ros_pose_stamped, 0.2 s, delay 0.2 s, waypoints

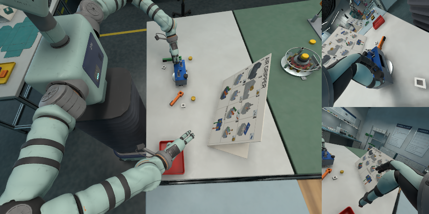R 387 -307 1086, 14 50 -85, 88 32 34, 81, tips 13 -10 103, 18 89 104, 3 90 105. L 406 222 951, 0 0 -100, -30 95 0, 22, tips 13 -21 104, 18 -56 105, 3 -55 105. Base. Camera 381 -484 1714, -8 46 -88, 99 -4 -12
right_pose: {position: {x: 0.3870, y: -0.3066, z: 1.0864}, orientation: {x: -0.520, y: -0.810, z: -0.261, w: 0.079}}
right_gripper: {position: 0.0806}
right_thumb: {thumb_x: 0.0126, thumb_y: -0.0103, thumb_z: 0.1033}
right_index: {index_x: 0.0178, index_y: 0.0890, index_z: 0.1043}
right_middle: {middle_x: 0.0034, middle_y: 0.0896, middle_z: 0.1053}
left_pose: {position: {x: 0.4060, y: 0.2219, z: 0.9511}, orientation: {x: 0.154, y: -0.988, z: 0.000, w: 0.001}}
left_gripper: {position: 0.0216}
left_thumb: {thumb_x: 0.0130, thumb_y: -0.0212, thumb_z: 0.1045}
left_index: {index_x: 0.0177, index_y: -0.0559, index_z: 0.1052}
left_middle: {middle_x: 0.0032, middle_y: -0.0551, middle_z: 0.1051}
base: {forward: 0.0000, left: 0.0000, turn_left: 0.000}

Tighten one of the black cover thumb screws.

right_pose: {position: {x: 0.3873, y: -0.3072, z: 1.0861}, orientation: {x: -0.520, y: -0.810, z: -0.261, w: 0.079}}
left_pose: {position: {x: 0.4061, y: 0.2223, z: 0.9510}, orientation: {x: 0.154, y: -0.988, z: 0.000, w: 0.001}}
left_gripper: {position: 0.0019}
left_thumb: {thumb_x: 0.0161, thumb_y: -0.0542, thumb_z: 0.0893}
left_index: {index_x: 0.0168, index_y: -0.0365, index_z: 0.0969}
left_middle: {middle_x: 0.0042, middle_y: -0.0468, middle_z: 0.1008}
